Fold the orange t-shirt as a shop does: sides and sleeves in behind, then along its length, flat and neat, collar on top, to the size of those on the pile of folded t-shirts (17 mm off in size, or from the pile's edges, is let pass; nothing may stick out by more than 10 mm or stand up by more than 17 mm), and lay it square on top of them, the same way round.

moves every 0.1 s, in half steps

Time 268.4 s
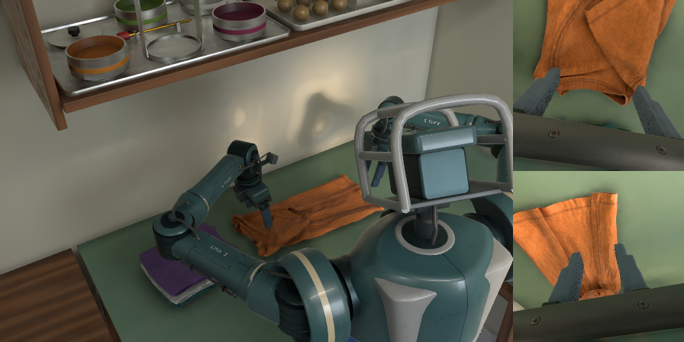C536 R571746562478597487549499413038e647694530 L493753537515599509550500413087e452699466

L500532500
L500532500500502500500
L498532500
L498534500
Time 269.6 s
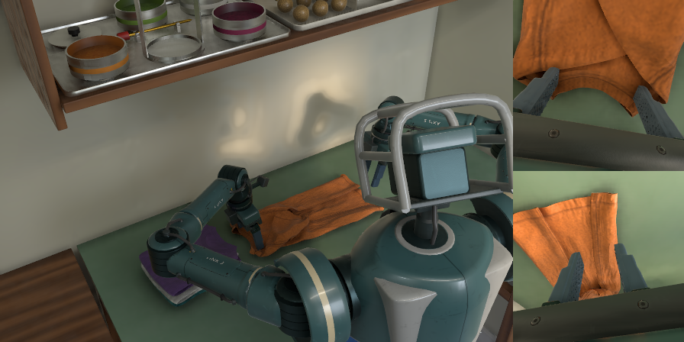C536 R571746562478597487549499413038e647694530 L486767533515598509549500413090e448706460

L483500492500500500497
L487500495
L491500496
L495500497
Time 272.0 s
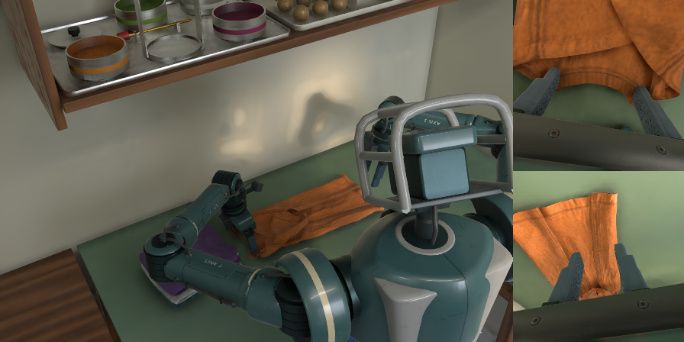C536 R571746562478597487549499413038e647694530 L483770532516598508549500413088e447707458

R500500502 L500506500500500502503
L498504500
L497504497
L495506497500500502497
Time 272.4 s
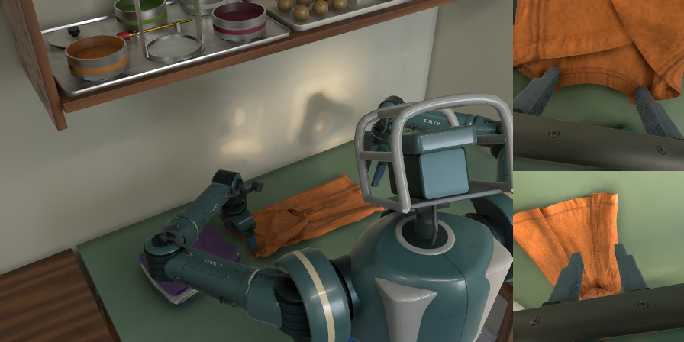C536 R571746563478597487549499413038e647694530 L483770532515599508549500413090e447707458

L493506496499500504500
L491506496497500503500
L489506493497500505500
L487506493
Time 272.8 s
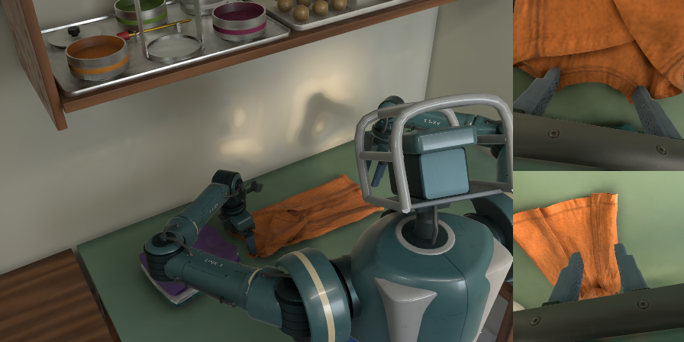C536 R571746563478597487549499413038e647694530 L482770531513599507549500413087e447707458

L487506493499500506500
L487508493497500505500
L487506493497500505503
L487506493497500505500
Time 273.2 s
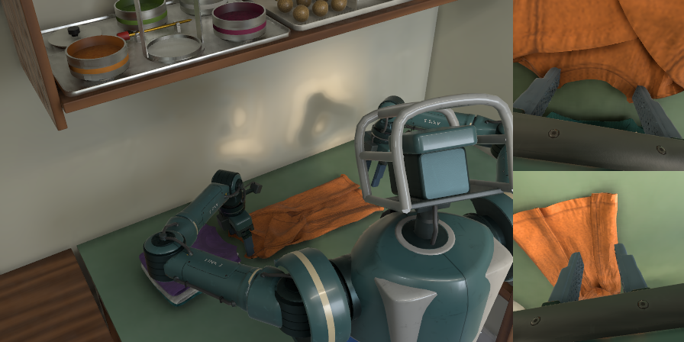C536 R571746563478597487549499413038e647694530 L480770530510599505549500413090e447706458

L487506493499500506500
L489508495499500504497
L491506496497500503500
L491506496
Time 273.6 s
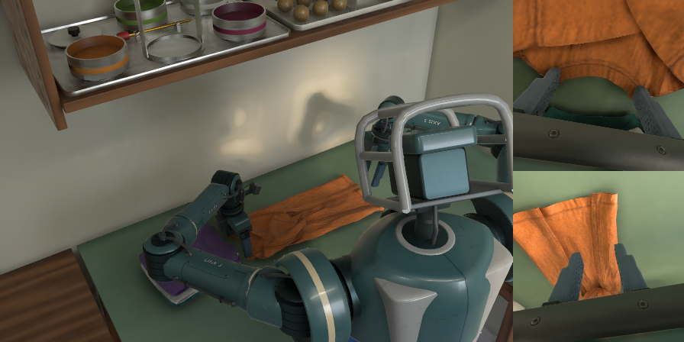C536 R571746563478597487549499413038e647694530 L479770529508600504549499413087e447706458

hold
hold
hold
L496506499500500502503
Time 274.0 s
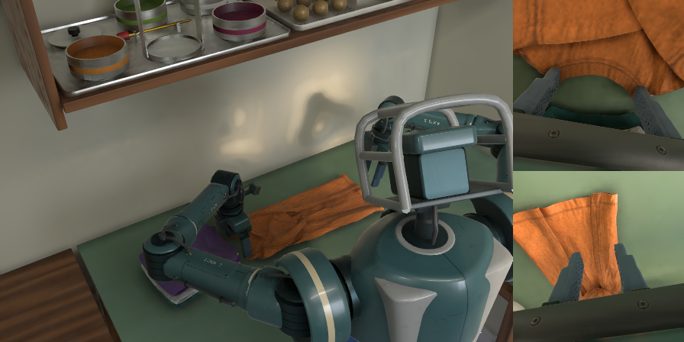C536 R571746563478597487549499413038e647694530 L479770529508600504549499413088e447706458

hold
L495506497499500504500
L493506494499500506500
L491506494496500507497
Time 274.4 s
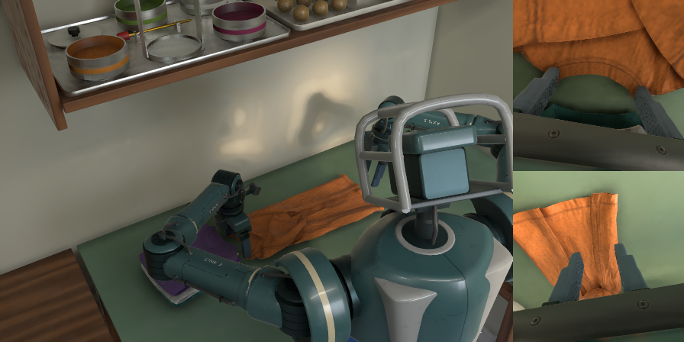C536 R571746563478597487549499413038e647694530 L478770529506600503549500413090e447706458

L489506493496500507500
L489506495498500508500
L489506495498500508500
L491506494496502507500
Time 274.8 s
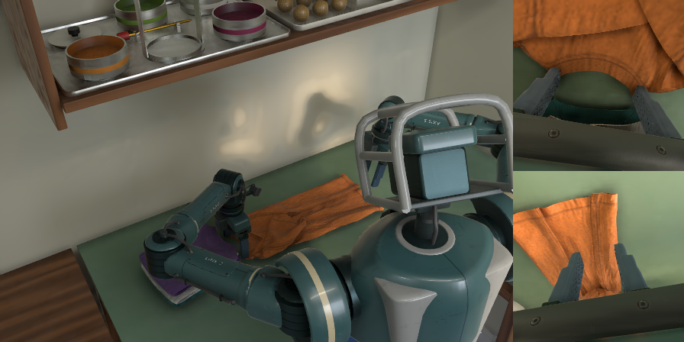C536 R571746563478597487549499413038e647694530 L477770528502600501550500413087e447705459

L491506496
L493506496499500504503
L493506496499500504500
L495506497
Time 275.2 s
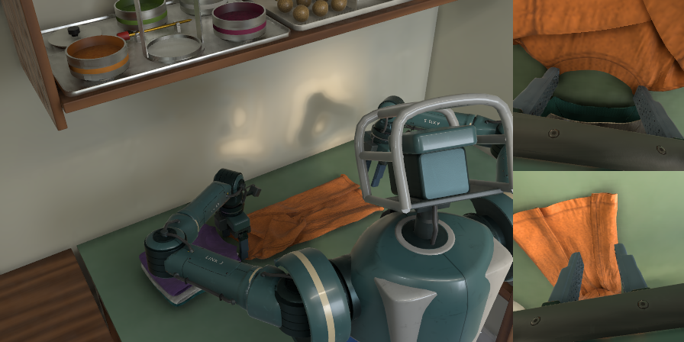C536 R571746563478597487549499413038e647694530 L476770528500600500550500413090e448705459

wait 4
R500502500 L497504497
L497500497
R502504500 L497492497
R504506501 L499484498502500500500
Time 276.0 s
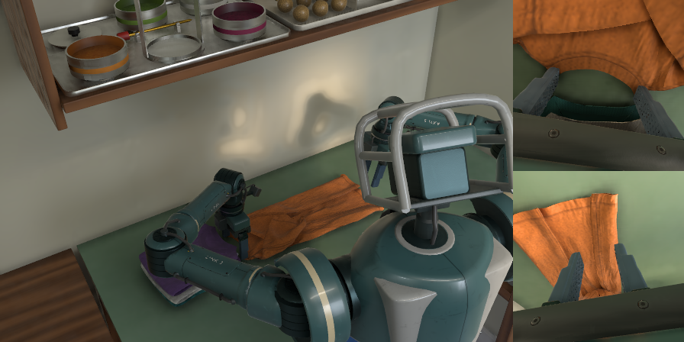C536 R571746563478597487549499413038e647694530 L476769528500600500550500413090e448704459

R504508501498500500500 L502474500502500499500
R504510501 L507470504503502497490
R506514501 L513464507501502496492
R508516502500500500497 L518462511501500496489
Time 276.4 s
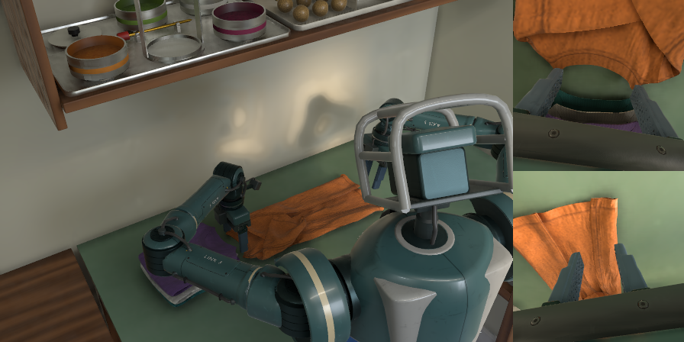C536 R572748563478597486549498413038e647695530 L477763528502600501549500413082e447702459

R508516500498500500497 L525464515503500497500
R506516500 L531472516503500495485
R506518501 L534480519
R506518501 L536486521501500496493
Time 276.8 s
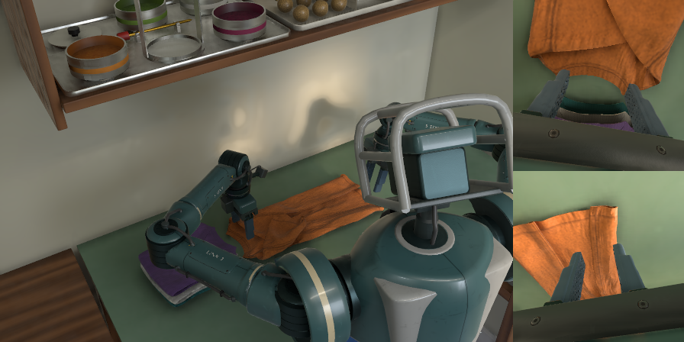C536 R574752563479597485549498413035e648697530 L483757532505600503549501413067e449700462

R506518501498500500500 L540490522503500495500
R504518499498500500497 L542492523503500495492
R504518499 L541494525501500496500
R504520501 L543496527501500496493
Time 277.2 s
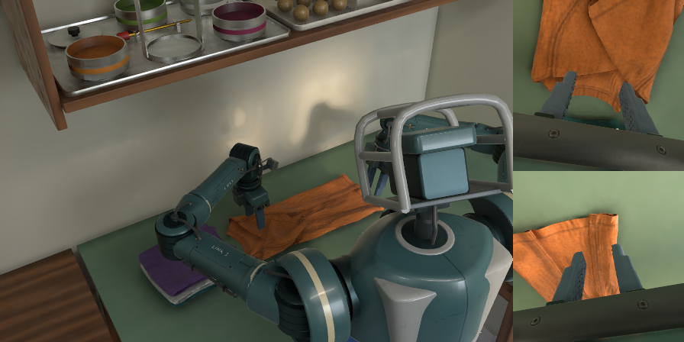C536 R575756563479597484549497413032e649699530 L492755537508600505549500413052e454700468

R504520501498500500500 L541500525503500495500
R502518499 L540504522503500495492
R502516499 L538508522503500497500
R502516500498500500497 L536512521503500497493
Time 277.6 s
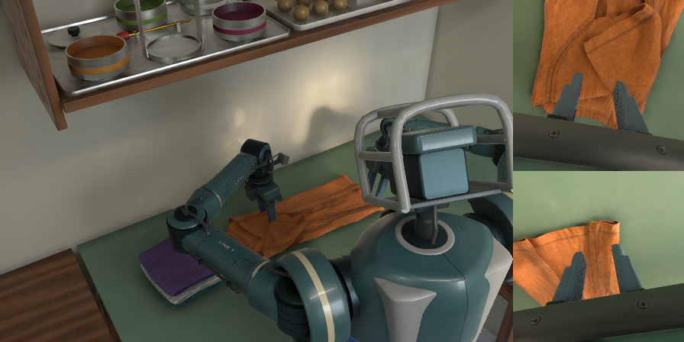C536 R575760563479596483549496413032e649700530 L500756542511599507549500413037e459701473

R502516500 L531518518503500497500
R500512500 L525518515503502497500
R500510500 L520516511501500496500
R500508500 L518512511
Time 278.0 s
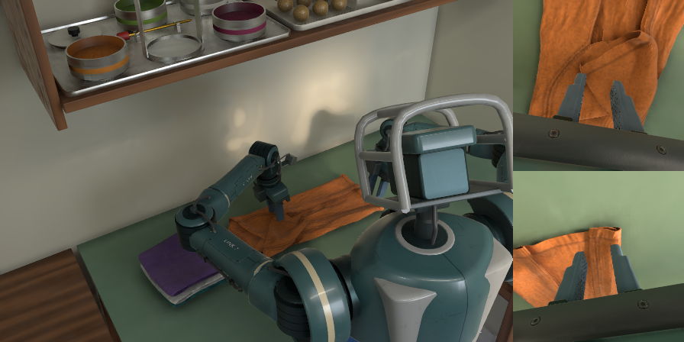C536 R576762563479596483549495413029e648701530 L506759546513599508549500413030e462703476

R500506498 L511510507500500498500
L505506503
R500502500 L502502500
hold
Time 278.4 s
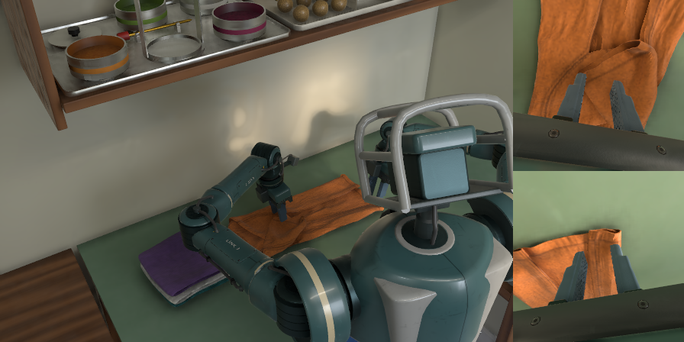C536 R576763563479596483549495413029e648702530 L507761547514599508549500413030e463704477

R500500500
hold
R500500500 L500502500
R500506500 L502508500
R498514500 L502516500
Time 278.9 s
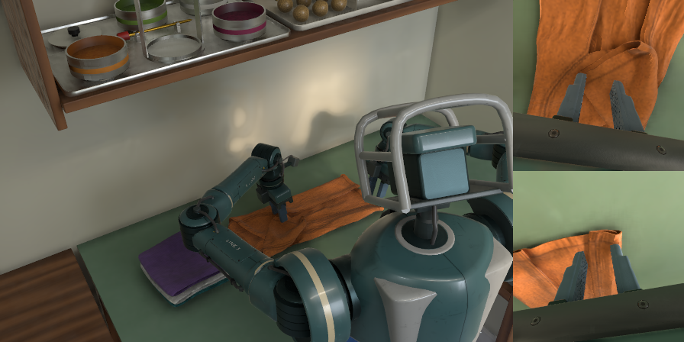C536 R576764563479596483549495413029e648702530 L508762547514599508549500413030e464705477

R498518500 L502524500
R498520500 L502528500
R498520500 L502526500
R498518500 L502522500
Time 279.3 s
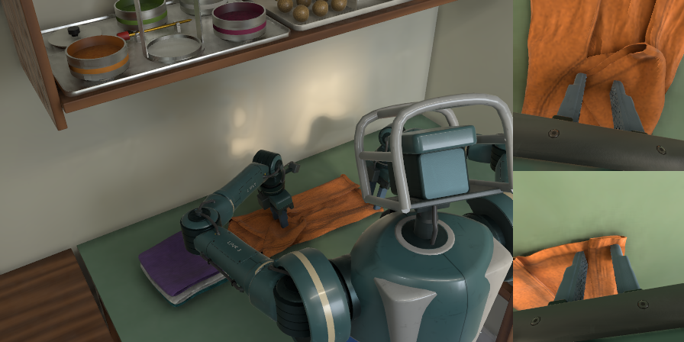C536 R575768563479596483549495413029e648704530 L508767547514599508549500413030e464707477

R500512500 L502514500
R500508500 L500508500
R500508500 L500506500
L500508500
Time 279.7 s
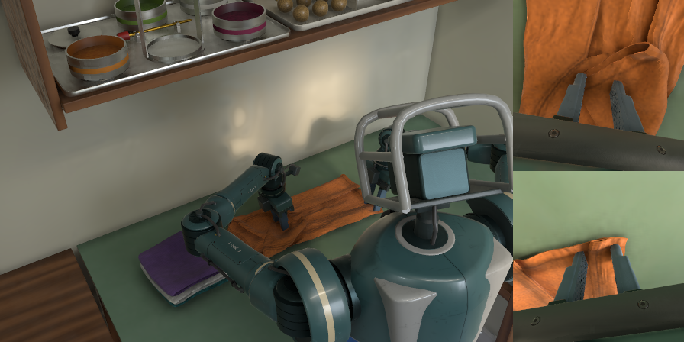C536 R575769563479596483549495413029e647704530 L508769547514599508549500413030e464708477

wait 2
L500504500500500500500
R498506500500500500494 L500506502500500500494
R498506501
R497506503500500500492 L499506504500500500490
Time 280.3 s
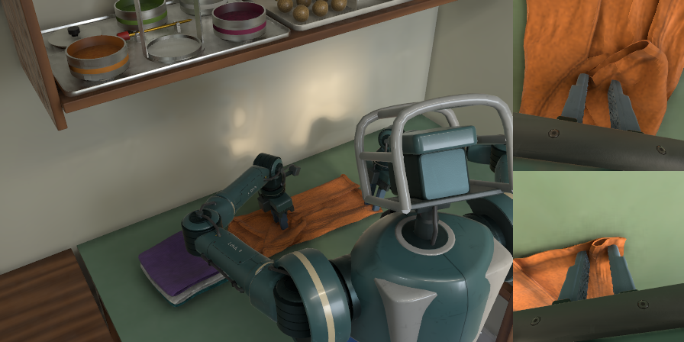C536 R575769563479596483549495413024e647704530 L508769547514599509549501413024e465708477

R499506506 L497506505
R499508506500500500496 L497506505500500500497
R497508505 L497506505
R496506507500500498495 L496506507500500500495
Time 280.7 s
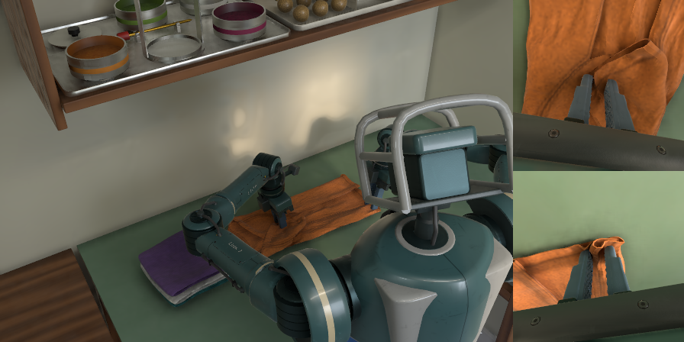C536 R575769563479596483549495413016e646704530 L508769548514599509549501413016e465708477

L496506507
R498508508500500500497 L497506505500500500497
R498508508 L496506507
R498508508500500500497 L498506508500500500497
